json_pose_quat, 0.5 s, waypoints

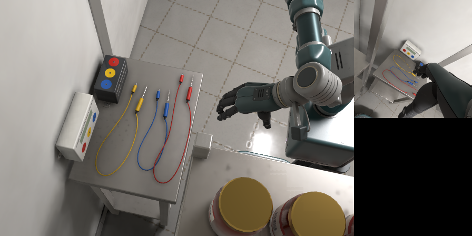R 282 136 406, 0 0 -100, 100 0 0, 96, tips 15 -12 123, 21 106 124, 4 106 125, -13 107 122, -28 104 102. Base. Camera 392 528 1211, 6 -41 -91, -98 -22 3
{"arm": {"position": [0.282, 0.136, 0.406], "rotation": [0.002, -0.707, -0.707, 0.001], "gripper": 0.096, "thumb": [0.015, -0.012, 0.123], "index": [0.021, 0.106, 0.124], "middle": [0.004, 0.106, 0.125], "ring": [-0.013, 0.107, 0.122], "little": [-0.028, 0.104, 0.102]}, "base": [0.000, 0.000, 0.000]}

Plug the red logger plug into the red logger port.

{"arm": {"position": [0.282, 0.136, 0.293]}}
